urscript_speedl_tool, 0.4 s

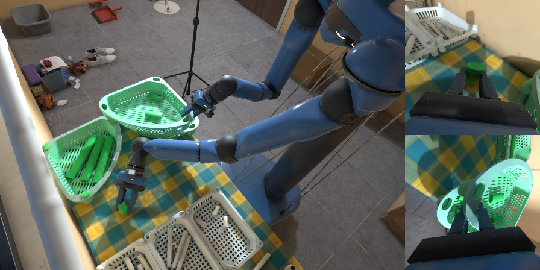R 32 787 662, -63 78 -6, -77 -63 -9, 25. L -168 879 287, -19 51 -84, -97 3 24, 32. Base. Camera 922, 10 81 58, 99 -13 0

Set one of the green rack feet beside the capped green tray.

speedl(in_tool([0.000, 0.000, 0.000, 0.00, 0.00, 0.00]), a=5) # right
rq_move(255) # right
speedl(in_tool([0.013, 0.002, 0.005, -0.02, 0.00, 0.01]), a=5) # left
rq_move(175) # left
set_base([0.000, 0.000, 0.000])
